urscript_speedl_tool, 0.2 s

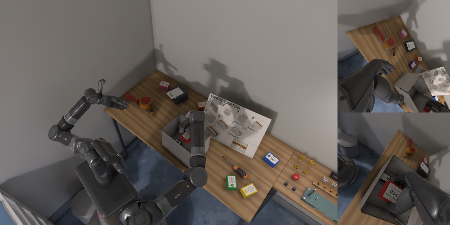R 72 1228 793, 19 96 -20, -64 27 72, 52, tips 15 13 124, 21 80 125, 4 80 125, -13 79 121, -28 76 109. L -301 1140 975, 91 36 -21, 10 -68 -73, 76, tips 15 -1 124, 21 -92 125, 4 -92 125, -12 -93 122, -27 -94 107. Base. Camera 2273, -3 78 62, 100 3 0

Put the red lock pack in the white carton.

speedl(in_tool([-0.006, 0.036, 0.004, 0.00, -0.01, -0.14]), a=5) # right
rq_move(157) # right
set_thumb([0.000, 0.000, 0.000]) # right
set_index([0.000, 0.000, 0.000]) # right
set_middle([0.000, 0.000, 0.000]) # right
set_ring([0.000, 0.000, 0.000]) # right
set_little([0.000, 0.000, 0.000]) # right
speedl(in_tool([0.002, -0.006, 0.000, 0.00, 0.00, 0.00]), a=5) # left
rq_move(54) # left
set_thumb([0.000, 0.000, 0.000]) # left
set_index([0.000, 0.000, 0.000]) # left
set_middle([0.000, 0.000, 0.000]) # left
set_ring([0.000, 0.000, 0.000]) # left
set_little([0.000, 0.000, 0.000]) # left
set_base([0.000, 0.000, 0.00])
